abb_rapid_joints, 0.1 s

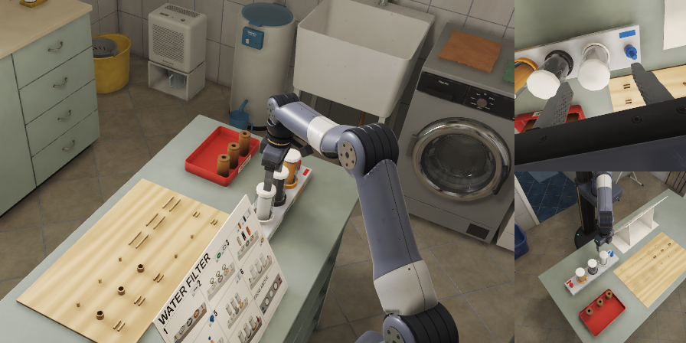R joints 38 53 50 0 76 136, 526 -370 209, 0 0 -100, -9 100 0, 78. Torso joints 592. Base. Camera 150 755 1198, 27 -72 -64, -90 -43 10
MoveAbsJ [38.5,53.1,50.2,0.0,76.5,136.5], vmax, fine, tool0;
g_MoveTo 77.7;
Set_torso [591.7];
Set_base [0.0,0.0,0.0];

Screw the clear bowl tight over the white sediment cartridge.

MoveAbsJ [38.4,45.1,61.9,0.0,73.0,136.5], vmax, fine, tool0;
g_MoveTo 109.7;
